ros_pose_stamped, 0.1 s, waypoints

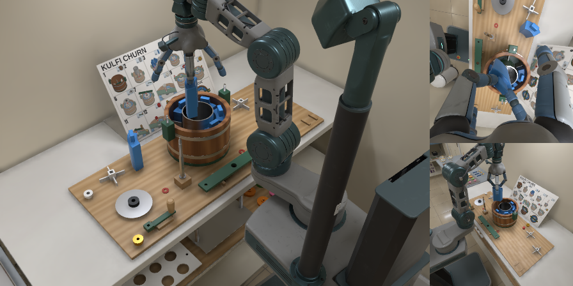R 514 112 344, -1 0 -100, 87 -49 -1, 26, tips 0 -23 156, 99 0 156, 0 23 156, -97 0 156. Base. Camera -372 686 1039, 59 -44 -68, -60 -80 0
pose: {position: {x: 0.5140, y: 0.1124, z: 0.3439}, orientation: {x: -0.863, y: -0.505, z: 0.005, w: 0.003}}
gripper: {position: 0.0265}
thumb: {thumb_x: 0.0000, thumb_y: -0.0229, thumb_z: 0.1557}
index: {index_x: 0.0989, index_y: 0.0000, index_z: 0.1555}
middle: {middle_x: 0.0000, middle_y: 0.0226, middle_z: 0.1563}
ring: {ring_x: -0.0971, ring_y: 0.0000, ring_z: 0.1558}
base: {forward: 0.0000, left: 0.0000, turn_left: 0.000}

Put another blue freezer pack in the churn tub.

pose: {position: {x: 0.5589, y: 0.1268, z: 0.3346}, orientation: {x: -0.824, y: -0.567, z: 0.000, w: 0.001}}
gripper: {position: 0.0118}
thumb: {thumb_x: 0.0000, thumb_y: -0.0078, thumb_z: 0.1482}
index: {index_x: 0.0986, index_y: 0.0000, index_z: 0.1557}
middle: {middle_x: 0.0000, middle_y: -0.0012, middle_z: 0.1434}
base: {forward: 0.0010, left: 0.0000, turn_left: 0.000}
